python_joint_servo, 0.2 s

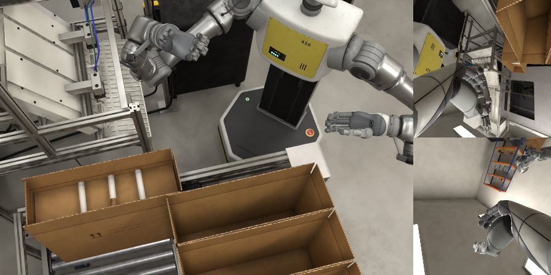R joints 63 33 6 98 -64 42 0, 560 -155 1555, 29 31 90, -16 95 -27, 42, tips 14 22 134, 25 79 135, 6 80 135, -11 81 131. L joints -5 70 31 131 -44 52 3, 405 258 1254, 69 -64 34, 29 67 69, 42, tips 14 -22 134, 25 -80 135, 6 -79 135, -11 -80 131. Torso joints 685. Camera 1050 198 2368, -35 -20 -91, -52 85 1
right.servo_j([1.105, 0.581, 0.106, 1.704, -1.115, 0.741, 0.000])
right.gripper.move(0.042)
right.move_thumb(0.014, 0.022, 0.134)
right.move_index(0.025, 0.079, 0.135)
right.move_middle(0.006, 0.080, 0.135)
right.move_ring(-0.011, 0.081, 0.131)
left.servo_j([-0.094, 1.225, 0.546, 2.286, -0.768, 0.906, 0.056])
left.gripper.move(0.042)
left.move_thumb(0.014, -0.022, 0.134)
left.move_index(0.025, -0.080, 0.135)
left.move_middle(0.006, -0.079, 0.135)
left.move_ring(-0.011, -0.080, 0.131)
torso.move(0.685)

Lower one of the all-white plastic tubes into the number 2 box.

right.servo_j([1.049, 0.520, 0.112, 1.760, -1.130, 0.622, 0.073])
right.move_thumb(0.014, 0.021, 0.134)
left.servo_j([0.001, 1.264, 0.350, 2.268, -0.746, 0.759, 0.126])
left.move_ring(-0.011, -0.081, 0.131)
